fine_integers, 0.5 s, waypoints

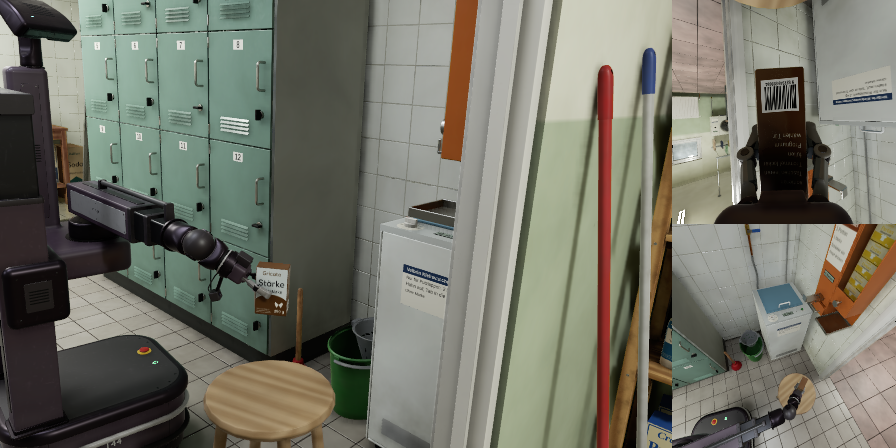R 235 -693 750, 61 -60 -51, 71 71 1, 37. Camera -434 -1695 1238, 63 73 -26, 76 -65 5
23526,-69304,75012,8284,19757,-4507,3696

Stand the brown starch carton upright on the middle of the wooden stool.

23528,-69302,62392,8256,19657,-4539,3117
